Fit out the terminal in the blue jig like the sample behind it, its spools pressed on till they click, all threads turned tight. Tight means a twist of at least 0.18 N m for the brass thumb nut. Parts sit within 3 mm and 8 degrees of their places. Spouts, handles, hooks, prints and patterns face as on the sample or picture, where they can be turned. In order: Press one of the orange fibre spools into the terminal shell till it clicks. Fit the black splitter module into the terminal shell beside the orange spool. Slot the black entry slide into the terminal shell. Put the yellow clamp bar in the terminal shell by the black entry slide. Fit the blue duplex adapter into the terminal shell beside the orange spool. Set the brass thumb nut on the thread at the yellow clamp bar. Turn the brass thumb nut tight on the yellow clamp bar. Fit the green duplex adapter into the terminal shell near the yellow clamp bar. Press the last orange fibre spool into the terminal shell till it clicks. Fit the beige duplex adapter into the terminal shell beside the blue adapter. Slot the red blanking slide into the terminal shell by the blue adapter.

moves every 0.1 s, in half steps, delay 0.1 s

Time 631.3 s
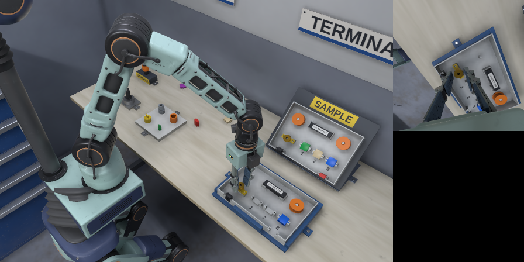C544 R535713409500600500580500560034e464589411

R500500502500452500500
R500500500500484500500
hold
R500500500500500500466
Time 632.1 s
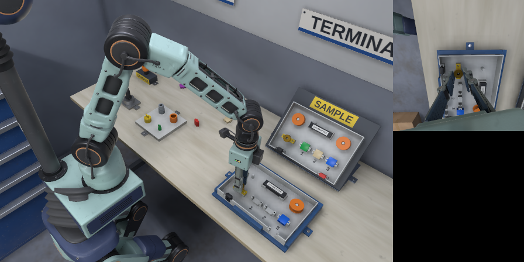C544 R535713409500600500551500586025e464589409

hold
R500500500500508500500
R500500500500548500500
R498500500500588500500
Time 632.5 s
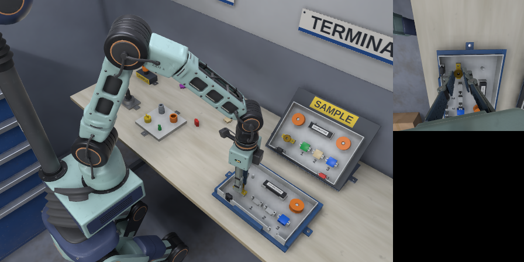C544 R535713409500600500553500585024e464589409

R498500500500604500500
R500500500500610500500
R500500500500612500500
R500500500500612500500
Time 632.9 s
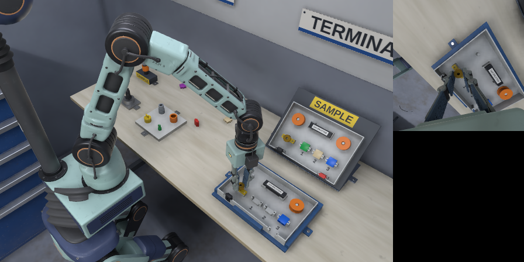C544 R535713409500600500596500528024e465589413

R500500500500610500500
R500500500500610500500
R500500500500610500500
R500500500500612500500
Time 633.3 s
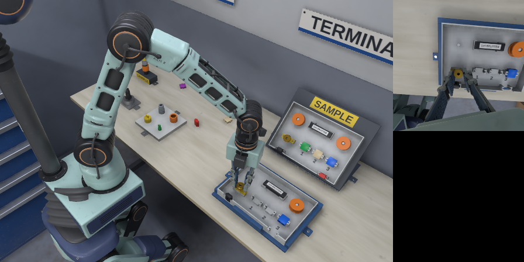C544 R535713409500600500585500448024e465589417

R500500500500610500500
R500500500500608500500
R500500500500612500500
R500500500500610500500e503504528
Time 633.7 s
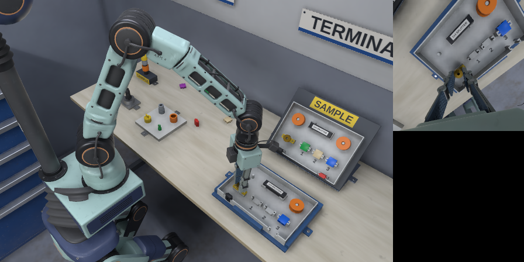C544 R534713409500600500518500402024e465590421

R500500500500610500500
R500500500500610500500
R498500500500610500500
R498500500500610500500
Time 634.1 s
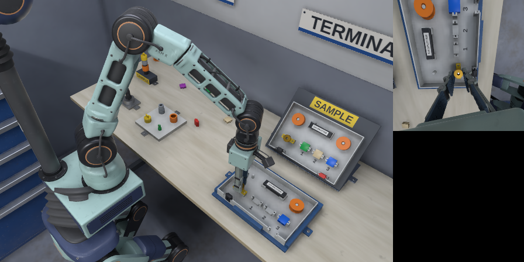C544 R535713409500600500439500420024e466591426

R498502500500610500500
R498502500500612500500
R498502500498610500500
R498502500498610500500
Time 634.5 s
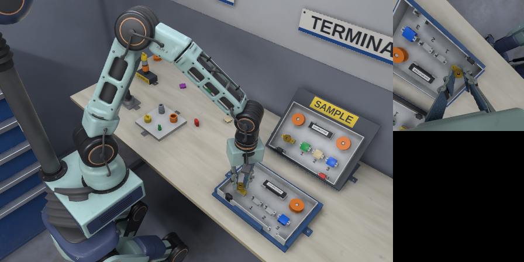C544 R535713409500600501400500492024e466592432

R498502500500610500500
R498502500500606500500
R498502500500600500500
R498502500500582502510
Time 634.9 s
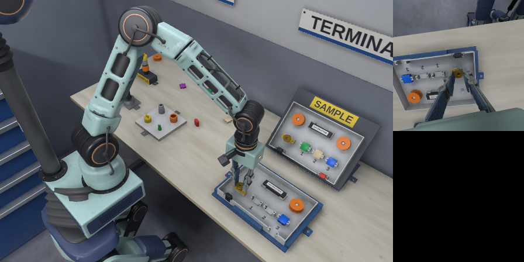C544 R535713409501600500427500568024e467594439

R498502500500548502500
hold
R500500500500502500500
hold
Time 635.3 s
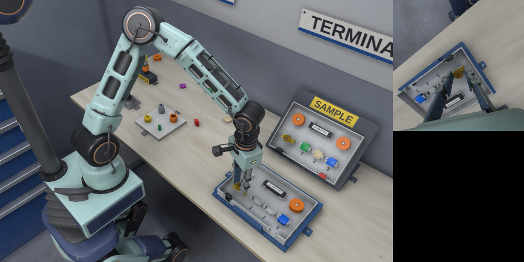C544 R534713410500600500458500591034e468596443

hold
R500498500500452500500
R500498500500406500500
R502498498500392498500
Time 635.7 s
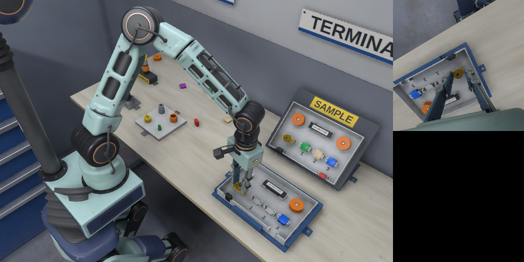C544 R534713410500600500437499578034e468596442

R500500500500392500500
R500500500500392500500
R502500500500390500500
R500500500500392500500
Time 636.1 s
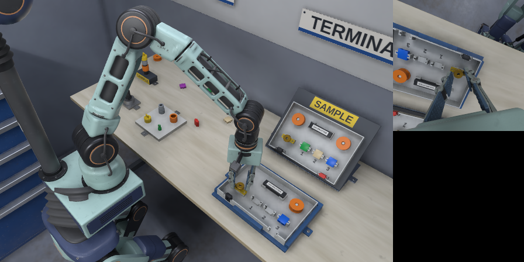C544 R534713409500600500400500508034e467592434

R500500500500388500500
R500500500500388500500
R500500500500392500500
R500500500500390500500
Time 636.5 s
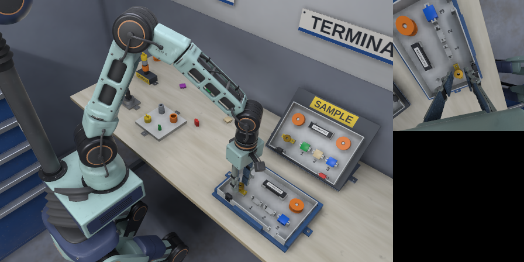C544 R534713409500600500428500431034e466591428

R500500500500392500500
R500498500500392500500
R500498500500388502500
R500500498500388502500
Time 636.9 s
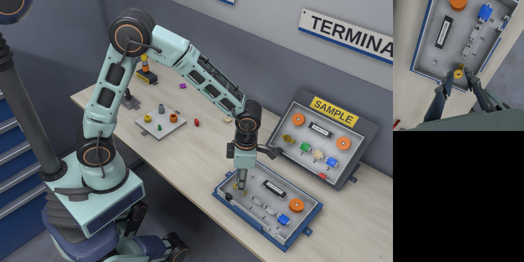C544 R534713409500600500502500400034e465590422

R502502500500390500500
R500500500500392500500
R500500500500390500500
R500500500500390500500
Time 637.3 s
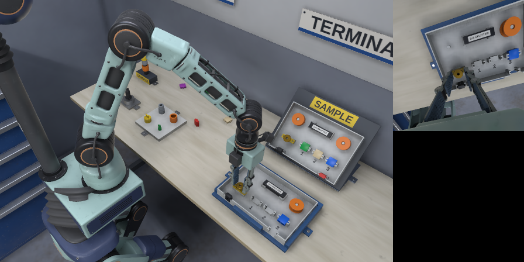C544 R534713409500600500576500435034e465589418

R500500500500390500500
R500498500500390500500
R500498498500390500500
R500500500500390502500
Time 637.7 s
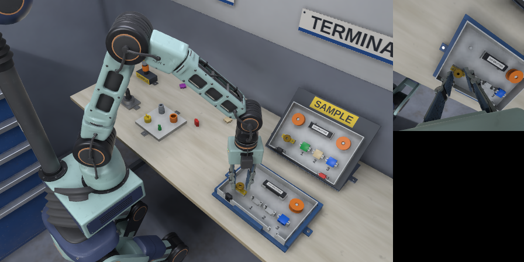C544 R535713409500600500599500512034e465589414

R500500500500392502500
R500500500500402500500
R500500500500418500500
R500500500500452500500
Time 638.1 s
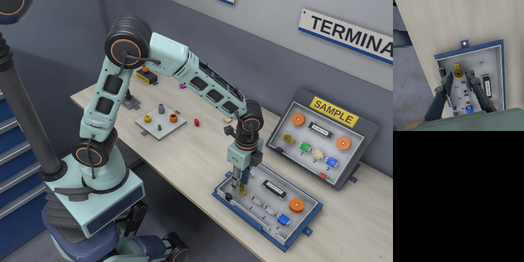C544 R534713409500600500562500578034e465589410

hold
R500500500
R500500500502500500466
hold
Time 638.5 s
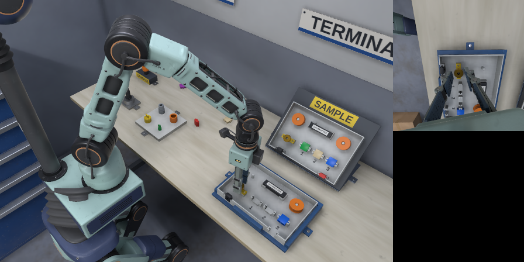C544 R535713409500600500551500586034e465589409

hold
hold
hold
hold
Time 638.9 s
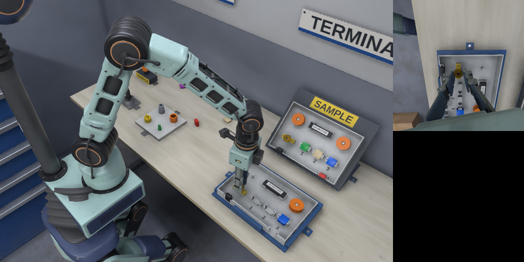C544 R535713409500600501551499586024e464589409

R500500500498508500500
R500500500498548500500
R500500500500588500500
R500500500500606500500
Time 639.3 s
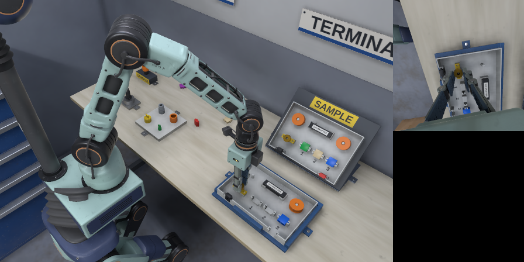C544 R535713409500600500570500572024e464589410

R500500500500612500500
R500500500500612500500
R500500500500610500500
R500500500500610500500
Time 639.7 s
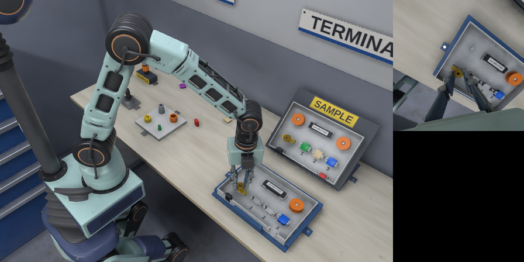C544 R534713409500600500600500497024e465589414

R500500500500612500500
R500500500500608500500
R500500500500608500500
R500500500500610500500
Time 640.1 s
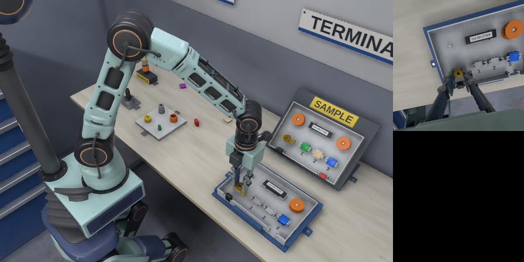C544 R534713409500600500565500424024e465589417

R500500500500612500500
R500500500500610500500
R500500500500610500500e505504528
R500500500500610500500
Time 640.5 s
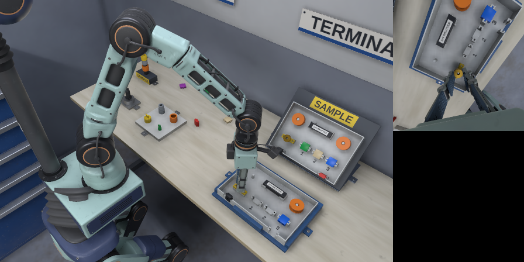C544 R534713409500600500487500401024e465590422

R500500500500610500500
R500502500500610500500
R500502500500610500500
R500502500500610500500
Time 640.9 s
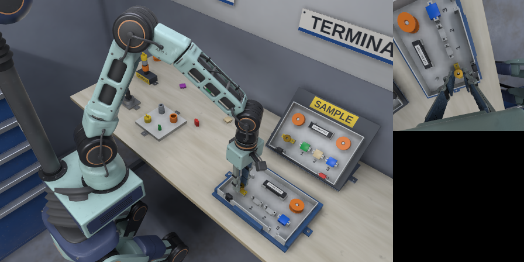C544 R535713409500600500418500443024e466591428

R498502500500610500500
R498502500500610500500
R498502498500608500500
R498502498500610500500
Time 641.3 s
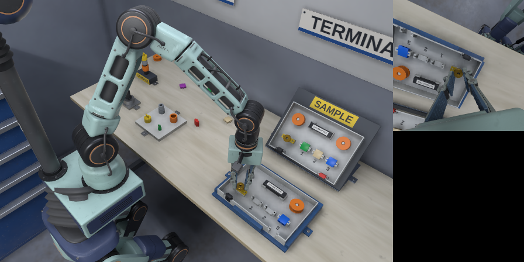C544 R535713409500600500403500523024e467592433

R498502498500608500500
R496502501498598502500
R496502501498584502510
R496502501500550502500
